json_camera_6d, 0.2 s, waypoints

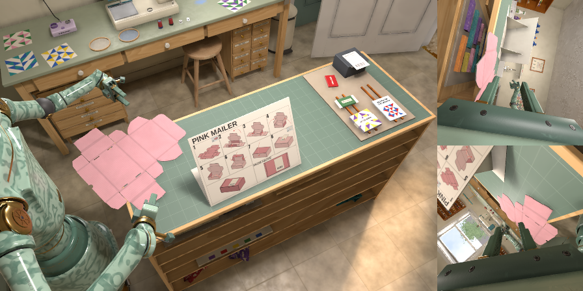R -225 192 1162, -1 -41 91, -31 87 39, 35. L -429 -212 1573, 73 53 -43, -5 -58 -81, 45. Base. Camera 1220, -4 -59 -81
{"right": {"position": [-0.225, 0.192, 1.162], "rotation": [0.951, 0.277, 0.136, -0.308, 0.868, 0.388], "gripper": 0.035}, "left": {"position": [-0.429, -0.212, 1.573], "rotation": [0.678, -0.615, 0.403, -0.048, -0.584, -0.810], "gripper": 0.045}, "base": [0.000, 0.000, 0.000]}

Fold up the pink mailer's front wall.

{"right": {"position": [-0.225, 0.181, 1.147], "rotation": [0.951, 0.277, 0.135, -0.308, 0.869, 0.387], "gripper": 0.035}, "left": {"position": [-0.429, -0.223, 1.558], "rotation": [0.678, -0.615, 0.404, -0.047, -0.584, -0.810], "gripper": 0.045}, "base": [0.000, 0.000, 0.000]}
